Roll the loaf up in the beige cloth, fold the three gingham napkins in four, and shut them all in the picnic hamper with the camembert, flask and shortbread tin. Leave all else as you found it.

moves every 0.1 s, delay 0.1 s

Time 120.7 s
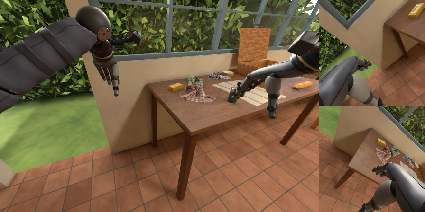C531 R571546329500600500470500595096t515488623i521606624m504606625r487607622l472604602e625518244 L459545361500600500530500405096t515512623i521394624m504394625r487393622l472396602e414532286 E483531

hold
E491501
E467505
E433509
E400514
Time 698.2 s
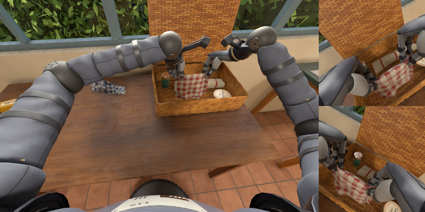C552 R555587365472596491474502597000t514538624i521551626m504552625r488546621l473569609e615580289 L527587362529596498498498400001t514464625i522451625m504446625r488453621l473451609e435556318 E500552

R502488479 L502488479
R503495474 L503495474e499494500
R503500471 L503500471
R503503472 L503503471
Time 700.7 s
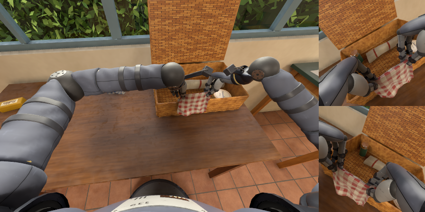C552 R556602350472596491475502597000t514538624i521551626m504552625r488546621l473569609e625583272 L529602347529596497497498400001t514464625i522451625m504446625r488453621l473451609e433563317 E500552

R498506516499500499500 L497507516498500500500
R498506516499500499500 L498507516
R498507516 L498506516499500500500t502486496i499507497
R498507516499500500500 L498506515499500500500t502485496i499508497m500502499
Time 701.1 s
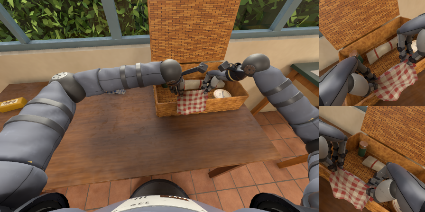C552 R556605356473596489474504597000t514538624i521551626m504552625r488546621l473569609e621585277 L528605353528596495497496400001t514464625i522451625m504446625r488453621l473451609e433565317 E500552

R498507515498500499500 L498506515499499500500t502486496i499507497m500501499e500499500
R498506515 L498507515498500500500t501487496
R499507515499500500500 L498507515498500500500
R499509514498500500500 L498509514
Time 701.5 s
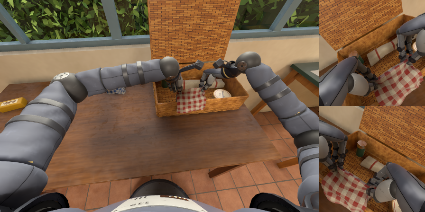C552 R555608363474596486474507596000t514538624i521551626m504552625r488546621l473569609e617587283 L527608360528596492497493400000t514464625i522451625m504446625r488453621l473451609e434565317 E500552

R498510513498500499500 L498510513498500500500
R499511512498501499500 L498512512497500500500t502485496
R499513512498501499500 L498512512t502486496
R499513512498500499500 L498512512498500500500t501487497
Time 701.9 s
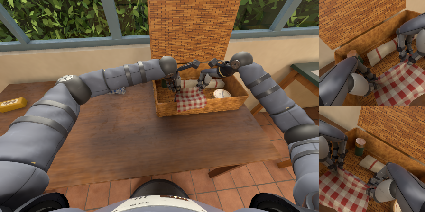C552 R554613369474595483475511596000t514538624i521551626m504552625r488546621l473569609e612588287 L526613366528595489497490401000t514464625i522451625m504446625r488453621l473451609e436567317 E500552

R498512512498500499500 L498512512498500500500t502486495
R499512512498500499500 L499513512498500499500t502484495i498508497m500502500
R499513511498500500500 L499513511498500500500t502482494i498509496m500503499
R499513511498500500500 L498512511497500500500t502484495i498508497m500502499
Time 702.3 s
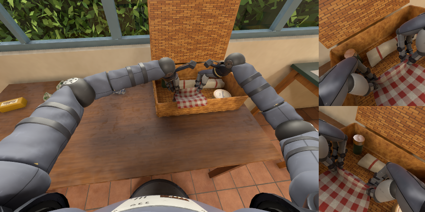C552 R554618374476595480475514596000t514538624i521551626m504552625r488546621l473569609e608589291 L526619371529595486497486401000t514464625i522451625m504447625r488453621l473451609e438570316 E500552

R499512512498500499500 L498512512497500500500t502482494i498510496m500502499
R499512512498500499500 L498513512498500500500t502487496i499507497m500501499
R499513511498500499500 L498513511498500500500t502486496i499508497
R498514510498500499500 L498513510498500500500t502485495i498510496m500502499
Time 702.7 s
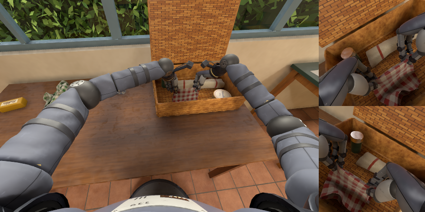C552 R553623378476594477475517595000t514538624i521551626m504552625r488546621l473569609e603589294 L525623375529594483497483402000t514463625i522449626m504446625r488453621l473451609e441572316 E500552

R499513509498500499500 L499514510498500500500t502483494
R499513509498500499500 L499514509498499500500t502485495
R499514510498501499500 L499514509498499500500t502489497i499509497m501502500
R499515510498500499500 L499514509498500500500t502487496i499510496
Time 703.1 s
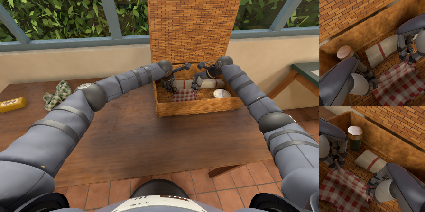C552 R552630383477594473475521594000t514538624i521551626m504552625r488547621l473569609e598589298 L525630380529593479498479402000t514462625i521449626m503446625r488453621l473451609e446574315 E500552

R499514509498500499500 L498515509498500500500t502489497i500509497
R500514508498500500500 L499515508498500500500
R499515506498500500500 L499515507498500500500t502488496m500502499
R499515504 L499515505i498508497
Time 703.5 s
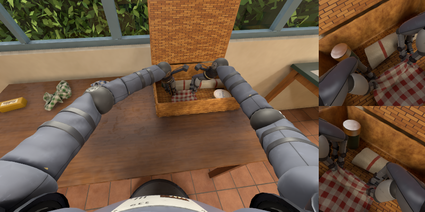C552 R552636386478593469475525594000t514538624i521551626m504552625r488547621l473569609e592589301 L524637383529593475497475403000t515463625i523450626m504446625r488453621l473451609e451576315 E500552

R500514503 L499513504
R500509502500500499500 L499509502500500500500
R500505502 L500505501
hold
